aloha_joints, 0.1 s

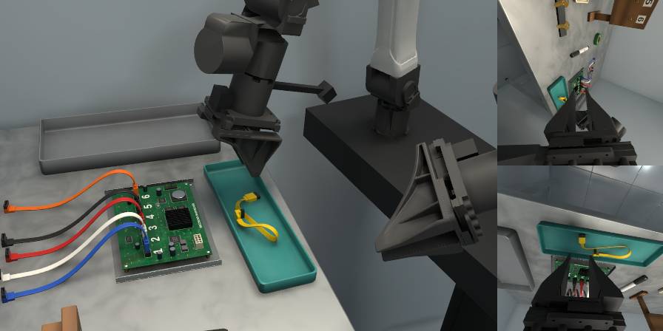R joints 15 9 108 47 95 16, 386 -218 68, 30 -1 -96, 3 100 0, 33. L joints 46 -16 140 -3 101 -64, 375 82 147, 74 -47 -49, 57 4 82, 19. Camera 705 410 548, -37 -74 -56, -90 43 3
[0.796, -0.287, 2.437, -0.060, 1.768, -1.115, 0.25, 0.254, 0.155, 1.880, 0.817, 1.655, 0.274, 0.45]

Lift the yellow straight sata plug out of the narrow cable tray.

[0.827, -0.272, 2.428, -0.068, 1.789, -1.153, 0.25, 0.257, 0.169, 1.894, 0.789, 1.658, 0.275, 0.45]
